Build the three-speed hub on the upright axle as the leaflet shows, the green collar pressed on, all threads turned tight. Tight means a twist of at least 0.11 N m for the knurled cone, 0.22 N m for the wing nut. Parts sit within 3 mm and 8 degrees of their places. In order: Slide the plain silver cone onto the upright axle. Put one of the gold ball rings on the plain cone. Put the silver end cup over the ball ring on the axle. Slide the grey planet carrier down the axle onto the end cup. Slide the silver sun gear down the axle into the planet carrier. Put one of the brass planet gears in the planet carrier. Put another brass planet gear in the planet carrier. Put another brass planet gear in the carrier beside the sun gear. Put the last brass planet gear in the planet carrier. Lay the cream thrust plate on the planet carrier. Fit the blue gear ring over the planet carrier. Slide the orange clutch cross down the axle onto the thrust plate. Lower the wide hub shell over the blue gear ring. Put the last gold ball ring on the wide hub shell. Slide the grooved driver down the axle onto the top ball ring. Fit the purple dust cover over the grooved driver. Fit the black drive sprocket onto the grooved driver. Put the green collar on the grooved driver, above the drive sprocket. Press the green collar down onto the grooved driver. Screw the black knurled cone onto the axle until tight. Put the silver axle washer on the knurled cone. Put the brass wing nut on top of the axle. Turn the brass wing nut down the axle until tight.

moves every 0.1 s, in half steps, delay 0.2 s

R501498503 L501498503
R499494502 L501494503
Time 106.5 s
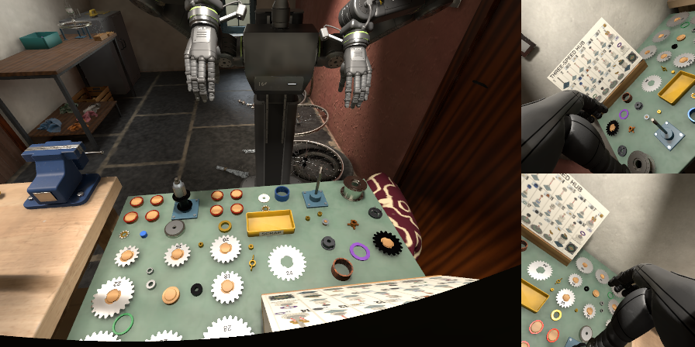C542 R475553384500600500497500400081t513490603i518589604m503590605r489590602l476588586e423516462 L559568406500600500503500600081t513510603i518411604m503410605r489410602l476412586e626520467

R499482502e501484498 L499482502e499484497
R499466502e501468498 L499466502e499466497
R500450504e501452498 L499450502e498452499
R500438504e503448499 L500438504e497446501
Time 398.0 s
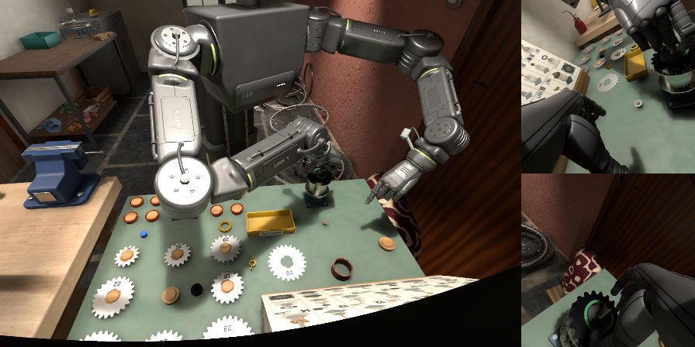C542 R546617386493598519593500537031t513509594i513569593m505537562r492534555l482533549e467575325 L583618362492599513585500553060t513511603i513413604m505464562r491466555l482467550e613549435

R496524502t500500499
R497518501
R499510502
hold
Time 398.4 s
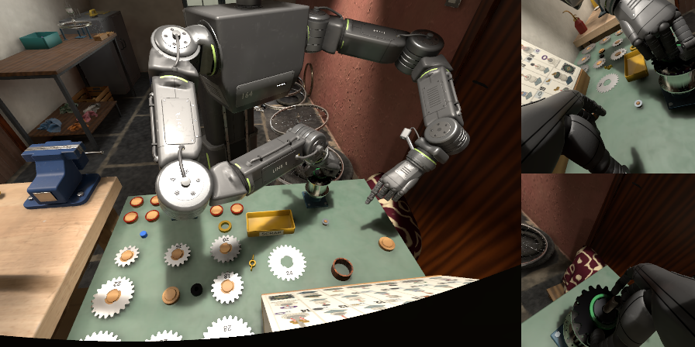C542 R546621387493598520593500537033t513508592i513570592m506537562r492534555l482533550e467577326 L583618362492599513585500553060t513511603i513413604m505464562r491466555l482467550e613549435

hold
hold
Rt500505499i501494499
hold
hold
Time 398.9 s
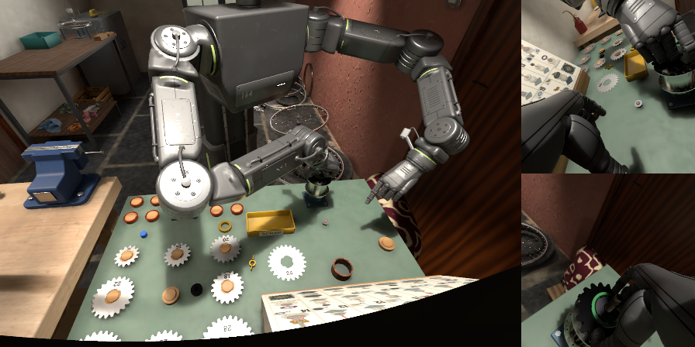C542 R546622387493598519593500537033t513508592i513571592m506537562r492534555l482533550e467577326 L583618362492599513585500553060t513511603i513413604m505464562r491466555l482467550e613549435

Rt500506500i499500500
hold
hold
Rt500501500
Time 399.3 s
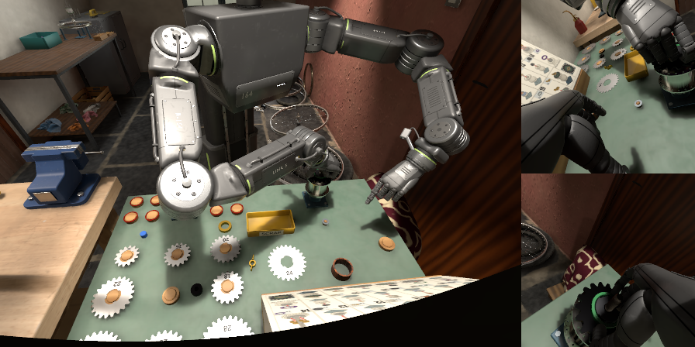C542 R546622387493598519593500537026t514513590i513567591m506537562r492534555l482533550e467578326 L583618362492599513585500553060t513511603i513413604m505464562r491466555l482467550e613549435

Rt499499500i500497500m500500499r500500499
Rt500501499i501494499m500500497r500500497l500500498
Ri501495499l501500498
R497498501t500503500m500500497
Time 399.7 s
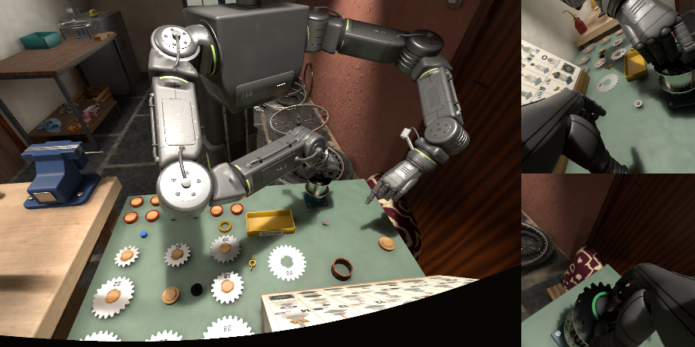C542 R546622387493598519593500537024t513515590i513567591m506537562r492534555l482533550e467578326 L583618362492599513585500553060t513511603i513413604m505464562r491466555l482467550e613549435

R496496500t500504500i500496500m500500497r500500498l501500498
R496492500r500500498
R497492501m500500497r500500498l500500498
R497490501i501495499r500500498l500500498
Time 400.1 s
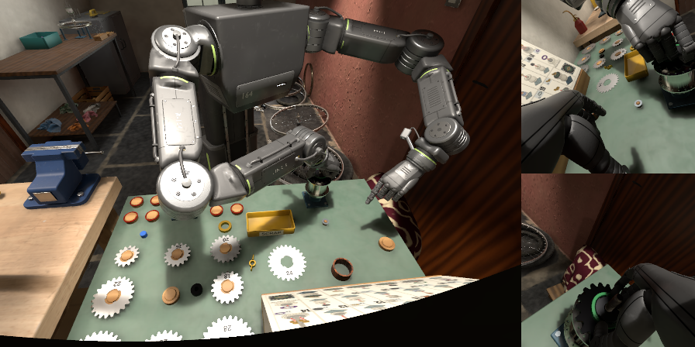C542 R546622387493598519593500537023t513516590i513566591m506537558r492534552l483533547e467578326 L583618362492599513585500553060t513511603i513413604m505464562r491466555l482467550e613549435

R497490501m500500498
R497490501r500501498l500501499
Rl500501499
Rm500501499
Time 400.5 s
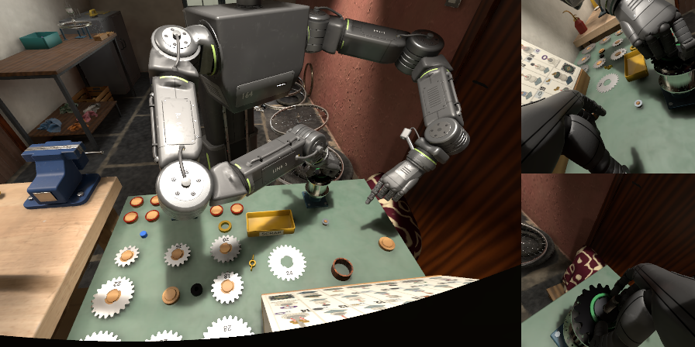C542 R546621387493598519593500537023t513516591i513565592m506537555r492534550l482533545e467577326 L583619362492599513585500553060t513511603i513413604m505464562r491466555l482467550e613549435

Rr500501499l500501499
Rt501503499
hold
hold
R496500502
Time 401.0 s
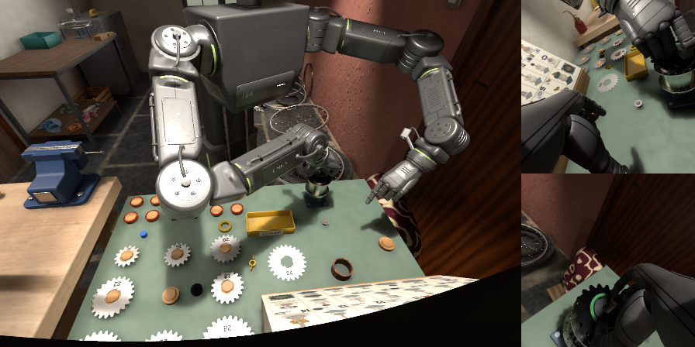C542 R546621387493598519593500537023t513516591i513565592m506538554r492535548l482535544e467577326 L583618362492599513585500553060t513511603i513413604m505464562r491466555l482467550e613549435

R496504502
R496506502i500496499
R496506502
R497506501i500495498
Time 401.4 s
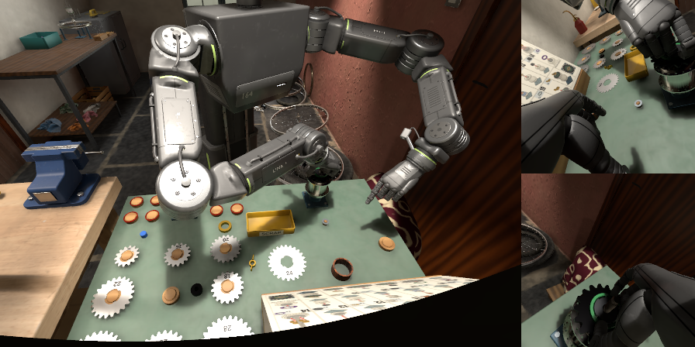C542 R546621387493598519593500537023t514516591i513565592m506538554r492535548l482535544e467577326 L583618362492599513585500553060t513511603i513413604m505464562r491466555l482467550e613549435

R497506501
R497506501
hold
hold
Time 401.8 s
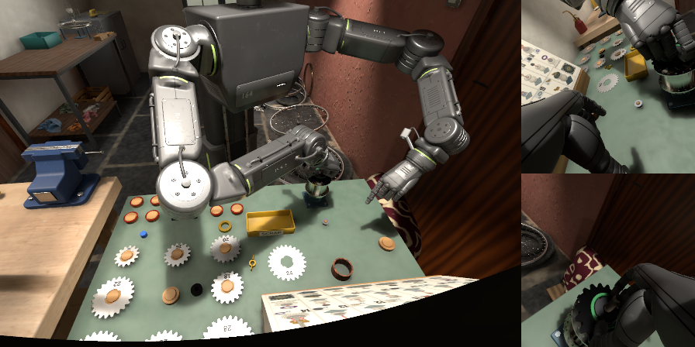C542 R546622387493598519593500537023t514516590i513565591m506538554r492535548l482535544e467578326 L583618362492599513585500553060t513511603i513413604m505464562r491466555l482467550e613549435

Rt500502500i500498500
Rt500501500i500500501
Rt500499500i500501500
Rt499498500i500502500
Rt498497500i499503500
Rt498496500i499503501
Rt499496501i499504503
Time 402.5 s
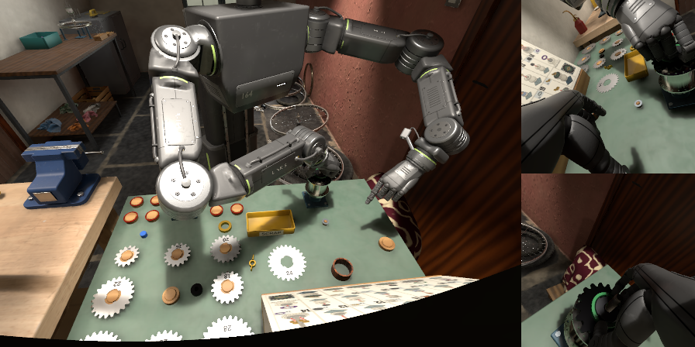C542 R546622387493598520593499537025t514515590i513567590m506538554r492535548l482535544e467578326 L583619362492599513585500553060t513511603i513413604m505464562r491466555l482467550e613549435

Rt501496501
Ri500502502
Rt501497501i500502501
R498496499
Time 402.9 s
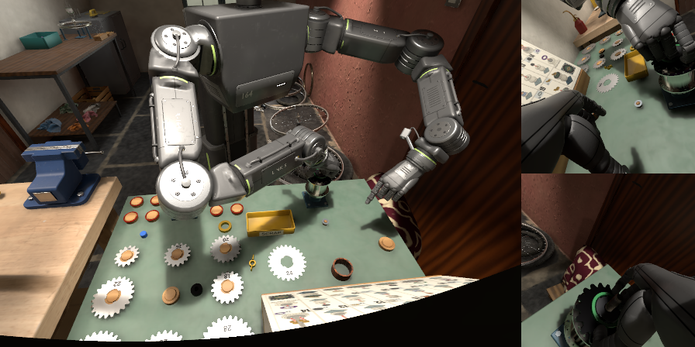C542 R546622387493598519593500537030t513511591i513570592m506538554r492535548l482535544e467578326 L583618362492599513585500553060t513511603i513413604m505464562r491466555l482467550e613549435

R497486498
R492478491
R486476480i500500499m500499503r500500502l500499502
R476482465t499500500i500499499m500499505l500499503
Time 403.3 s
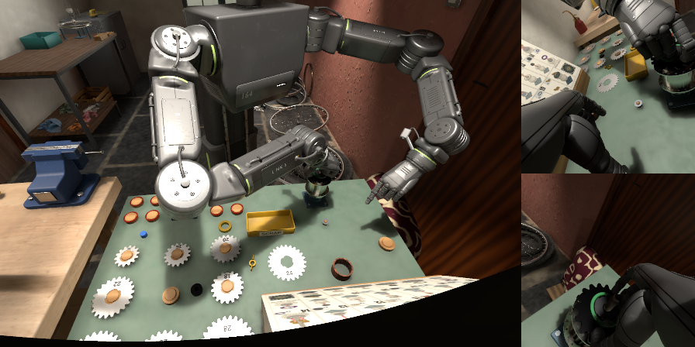C542 R546621386493598519593500537033t514509592i513571593m506538554r492535548l482535544e466577326 L583619362492599513585500553060t513511603i513413604m505464562r491466555l482467550e613549435

R465490452500498500500m500500505r500499505
R452498440498494499500m500500505r500500503l500500503
R441506426496486500500r499500503
R434512422494480499500t500499500r500499503l501499503
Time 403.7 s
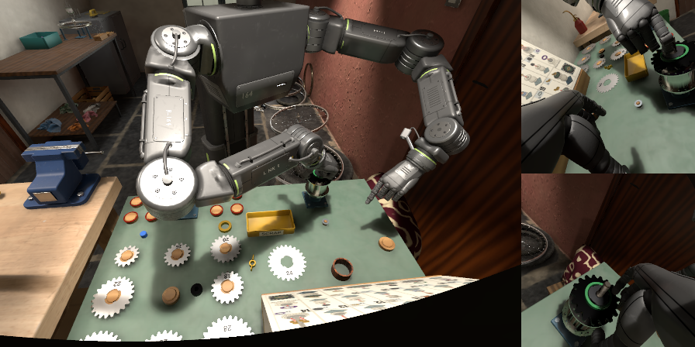C542 R542618380493598519593499537033t513509592i513571592m506537559r492534552l482534547e461574323 L583618362492599513585500553060t513511603i513413604m505464562r491466555l482467550e613549435

R438516427497480498500r500500502l500500501e429462487
R453514445497484498500r500500501l500500501
R474508469m500500501r500500501l500500501
hold
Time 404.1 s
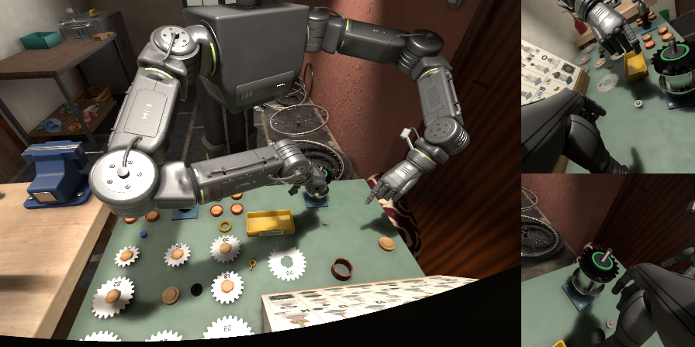C542 R531620367492598516588499547033t513508592i513571592m506537562r492534555l482533549e448568321 L582618362492599513585500553060t513511603i513413604m505464562r491466555l482467550e613549435

R497500498
hold
hold
hold
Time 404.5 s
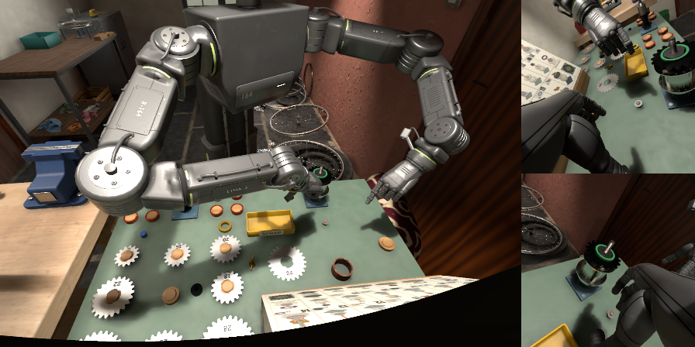C542 R529621364492599515587500549033t513508592i513571592m506537563r492534556l482533550e444566320 L583618362492599513585500553060t513511603i513413604m505464562r491466555l482467550e613549435

Rt500499503i500502504m499500503
Rt501494509i502508510m499504519
Rt502488511i503515511m499521535
Rt500484508i506514507m499541536
Rt500489503i505506503m498546523
Rt499495500i504503500m502531507
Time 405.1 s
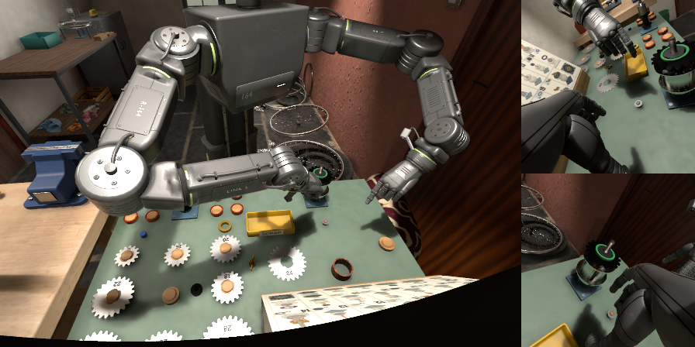C542 R529621364492599515587500549054t514499602i515584603m503547591r492534556l482533550e444566320 L583618362492599513585500553060t513511603i513413604m505464562r491466555l482467550e613549435

Rt499498500m502517501
Rt499498500
hold
hold
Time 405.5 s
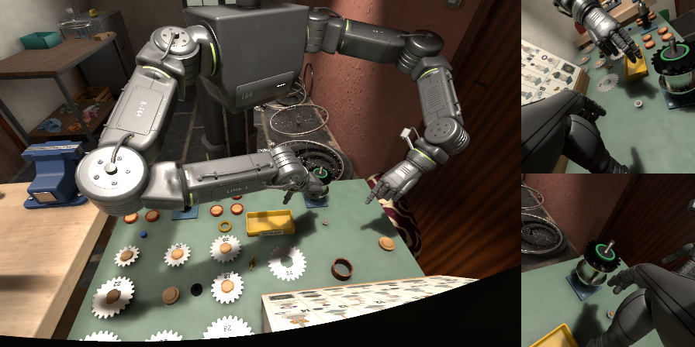C542 R529621364492599515587500549081t513490603i519589604m505588605r492534556l482533550e444566320 L582618362492599513585500553060t513511603i513413604m505464562r491466555l482467550e613549435

R486498492t500503501i500494502m500498500
R470498480500498500500t500508501i500487501m500492499
R445506463498494499500t500513501i500485501m500489500
R425516450497488498500t500512500i500489500m500488500
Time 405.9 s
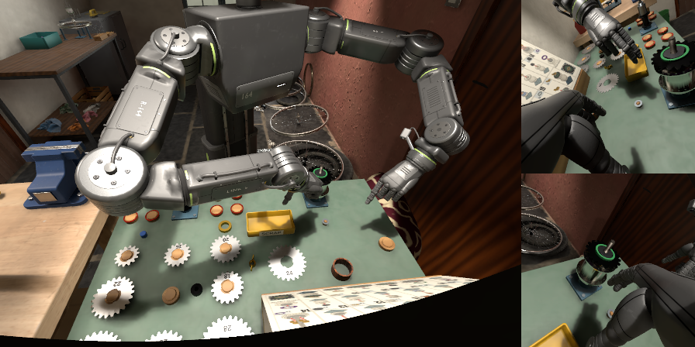C542 R528621363492599515587500549081t513491604i520586605m505588605r492534556l482533550e442565320 L583618362492599513585500553060t513511603i513413604m505464562r491466555l482467550e613549435

R409526438495480497500t500511500i500490500m500488500
R402534429495474497500t500512500i500496500m500488500
R399536427495470497500t500507500i500496500m500495500
R398534425493468496500t500505500i500497500m500495500
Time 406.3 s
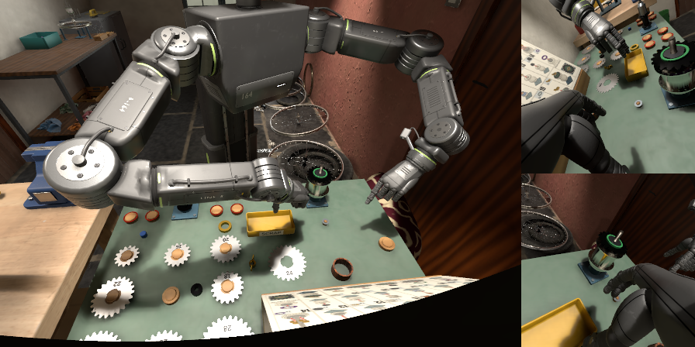C542 R517623356492599513584499554056t513504604i519571606m505575605r492534556l482533550e432563322 L582618362492599513585500553060t513511603i513413604m505464562r491466555l482467550e613549435

R396530424493468496500t500503500m500499500
R396526424494468494500t500507499i500496499m500496499r500500497l500500498
R396522424494468494500t500501500i500499500m500499500r500499500l501500500e457474519
R396516421494468494500m500499500r500500501
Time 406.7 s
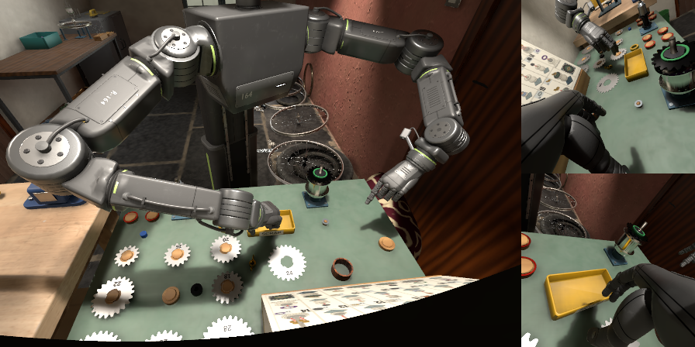C542 R497630341493599508571499570041t513513605i519566606m505567605r492534556l482533550e416558328 L582618362492599513585500553060t513511603i513413604m505464562r491466555l482467550e613549435

R397510419494468494500l500500501
R397508419494468494500
R402508422494470494500
R409508426494472494500
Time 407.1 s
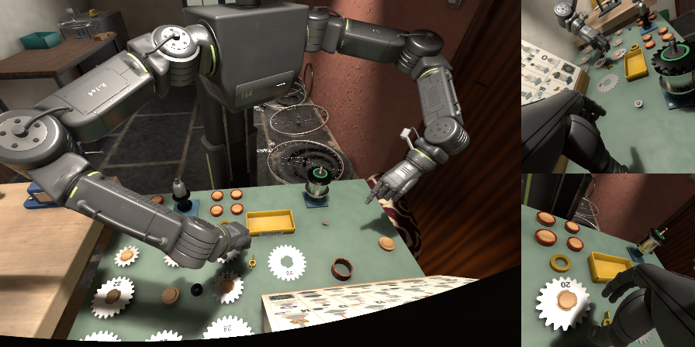C542 R479633327497600504557499582040t513514605i519566606m505566605r492534556l482533550e410554331 L582618362492599513585500553060t513511603i513413604m505464562r491466555l482467550e613549435

R426512441495476497500
R446514457497482498500
R470512476
hold
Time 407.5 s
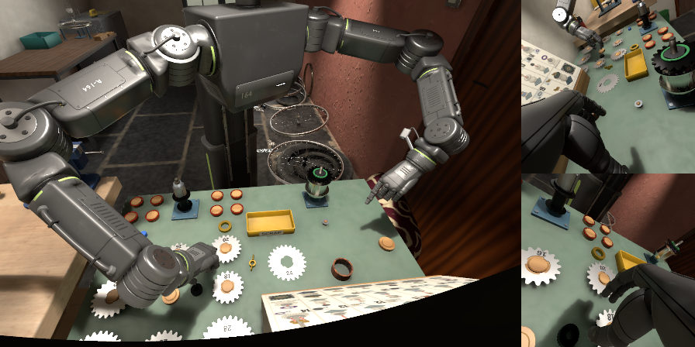C542 R465635316500600501544499590040t513513605i519566606m505566605r492534556l482533550e408553332 L582618362492599513585499553060t513511603i513413604m505464562r491466555l482467550e613549435

hold
hold
hold
hold
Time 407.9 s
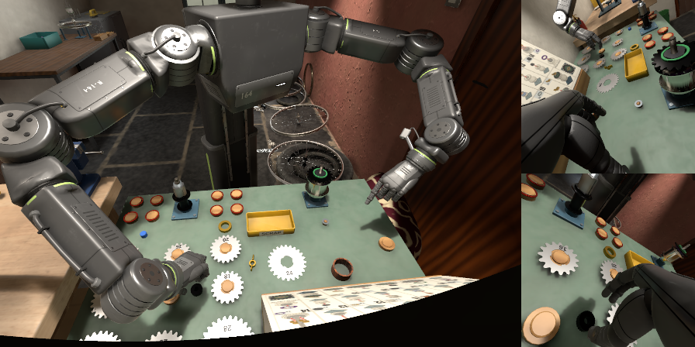C542 R461636312500600500540500592040t513513605i519566606m505566605r492534556l482533550e408554332 L582618362492599513585499553060t513511603i513413604m505464562r491466555l482467550e613549435

hold
R503498502
hold
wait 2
R501498503
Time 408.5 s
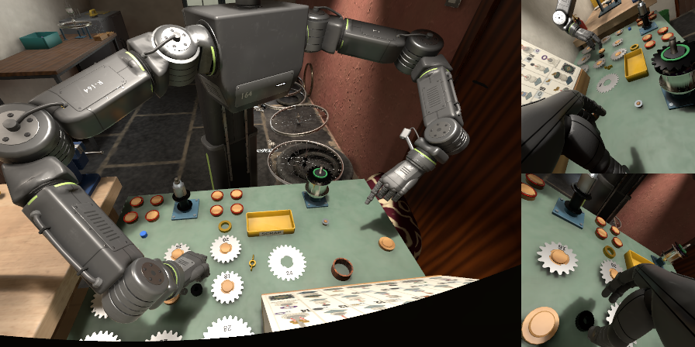C542 R462636312500600500540500592040t513513605i519566606m505566605r492534556l482533550e409554332 L582618362492599513585499553060t513511603i513413604m505464562r491466555l482467550e613549435

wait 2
R502518504
R503538506500498500500
R503548506
R501546505
R502538504
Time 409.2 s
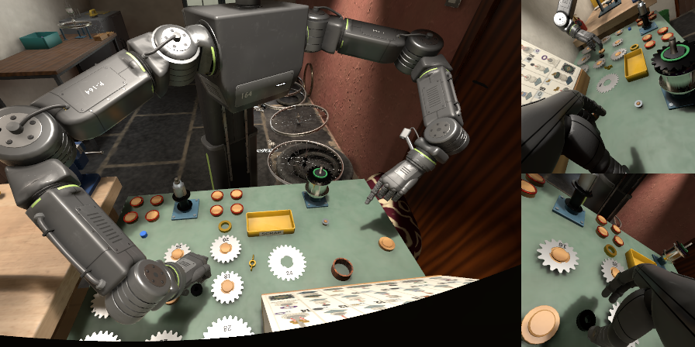C542 R462640313500600500540500592040t513513605i519566606m505566605r492534556l482533550e411556331 L582618362492599513585499553060t513511603i513413604m505464562r491466555l482467550e613549435

R501532503
R501520503e513506494
R499508502
hold
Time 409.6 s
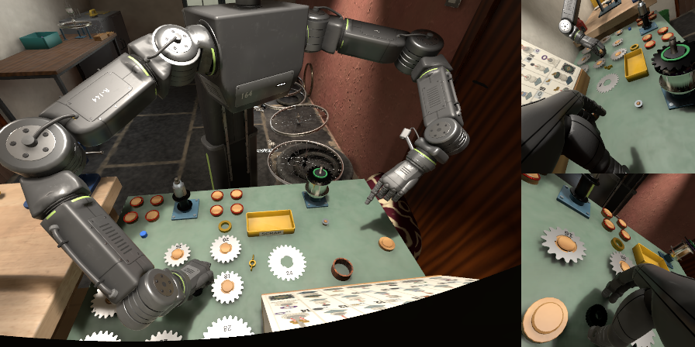C542 R462647313500600500539500592040t513513605i519566606m505566605r492534556l482533550e413559330 L582618362492599513585499553060t513511603i513413604m505464562r491466555l482467550e613549435

Rt500503500i500497500m500497500
Rt500505500i500495500m500495500
Rt500505500i500495500
Rt500505500i500494500m500495500
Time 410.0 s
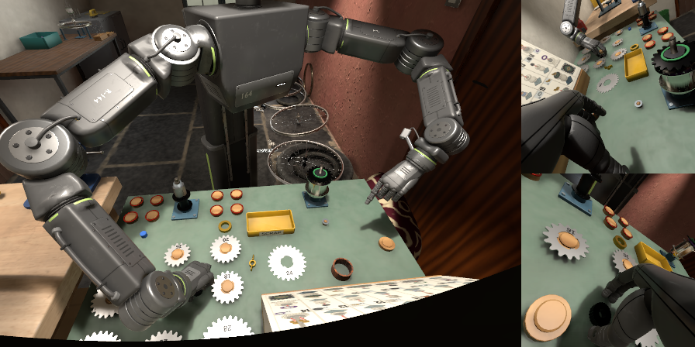C542 R462648313500600500539500592039t513514605i519565606m505565605r492534556l482533550e413559330 L582618362492599513585499553060t513511603i513413604m505464562r491466555l482467550e613549435

Rt500504500i500494500m500495500
Rt500504500i500494500m500495500
Rt500505500i500494500m500495500
Rt499500500i500499500m500495500
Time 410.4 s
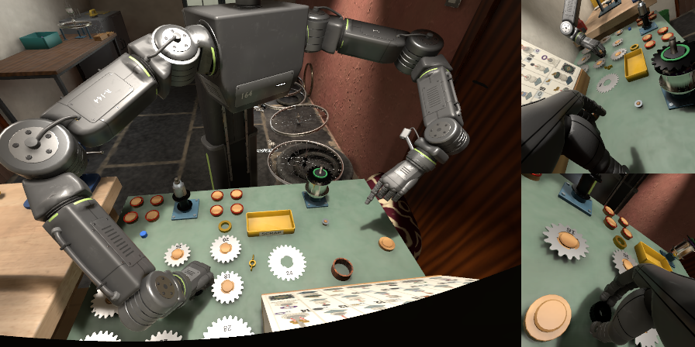C542 R462648313500600500539500592025t513520605i519557606m505558605r492534556l482533550e413559330 L582618362492599513585499553060t513511603i513413604m505464562r491466555l482467550e613549435

Rt500503499i500498499m500499500
Rt501508498i500496499m500499499r500500499l500500499
Rt501512497i500495498m500498498r500500497l501500498
Rt501510498
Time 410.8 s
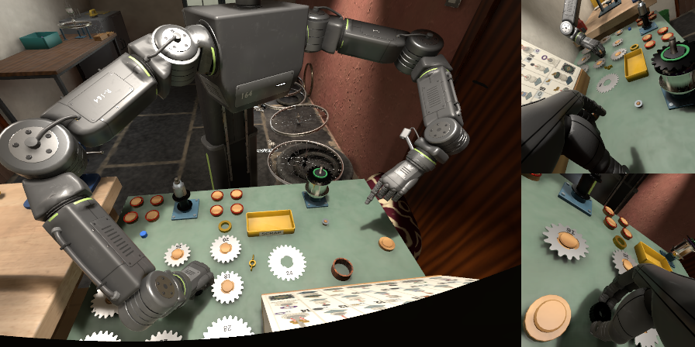C542 R462648313500600500539500592024t512519605i520555606m505555606r492534556l482533550e413559330 L582618362492599513585499553060t513511603i513413604m505464562r491466555l482467550e613549435

Ri499494499m500496499l501500498
Rt501509498i499494499r500500498l500500498
Rr500500498l500500498
hold
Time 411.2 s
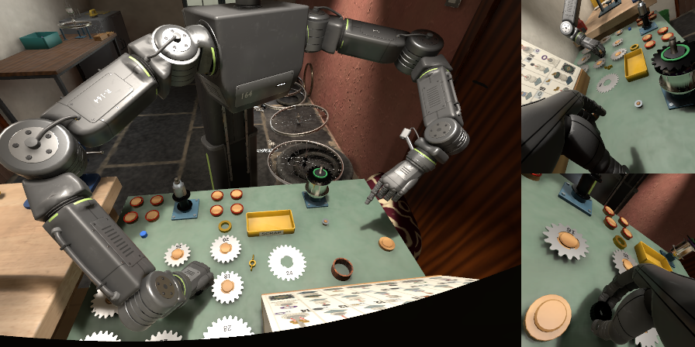C542 R462648313500600500539500592022t513521604i520555605m505556605r492534553l483533548e413559330 L582618362492599513585499553060t513511603i513413604m505464562r491466555l482467550e613549435

Rt502510498r500500498l500500498
hold
hold
R501490503r500500498l500501498
